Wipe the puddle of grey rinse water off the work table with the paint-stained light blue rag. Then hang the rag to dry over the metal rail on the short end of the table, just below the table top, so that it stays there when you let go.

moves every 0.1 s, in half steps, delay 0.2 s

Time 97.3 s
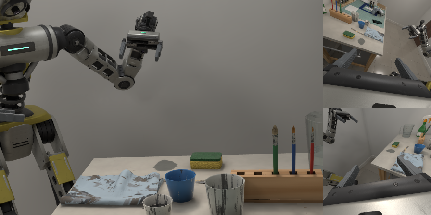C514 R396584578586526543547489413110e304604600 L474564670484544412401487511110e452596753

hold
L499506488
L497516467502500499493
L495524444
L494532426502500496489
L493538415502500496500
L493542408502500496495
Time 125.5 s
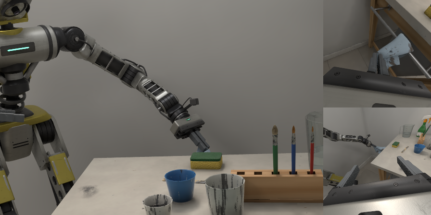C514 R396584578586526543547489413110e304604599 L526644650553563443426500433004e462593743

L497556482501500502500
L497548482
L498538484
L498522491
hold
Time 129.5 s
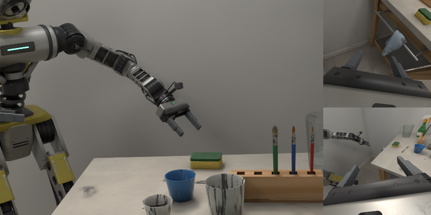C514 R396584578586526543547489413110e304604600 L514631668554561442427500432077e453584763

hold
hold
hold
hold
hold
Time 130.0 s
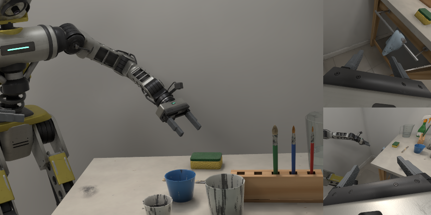C514 R396584578586526543547489413110e304604600 L514631668554561442427500432077e453584763

hold
hold
hold
hold
hold
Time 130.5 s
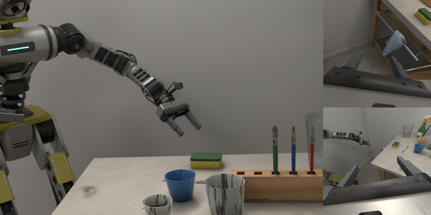C514 R396584578586526543547489413110e304604600 L514631668554561442427500432077e453584763

hold
hold
hold
hold
hold
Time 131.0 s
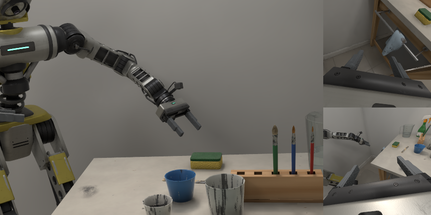C514 R396584578586526543547489413110e304604600 L514631668554561442427500432077e453584763

hold
hold
hold
hold
hold
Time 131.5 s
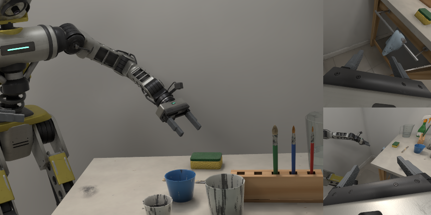C514 R396584578586526543547489413110e304604600 L514631668554561442427500432077e453584763

done
